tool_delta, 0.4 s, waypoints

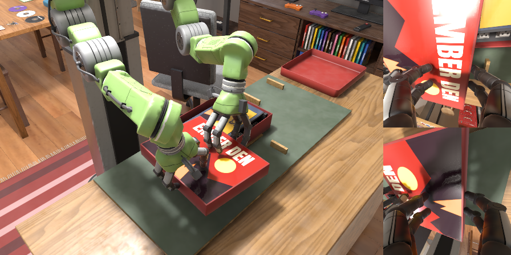R -17 600 572, 17 91 37, -77 35 -53, 68, tips 18 -43 147, 18 41 146, -18 41 147, -18 -43 146. L 92 604 671, -10 94 -34, 78 28 55, 72, tips 18 51 146, 18 -37 146, -18 -37 146, -18 51 146. Base. Camera 1546, 0 63 78, 100 0 0

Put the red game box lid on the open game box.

R445449529507508526487i500488499m500486499r500499500 L520543479507508527468t500484499i500510499m500511499r500477499 B500500500
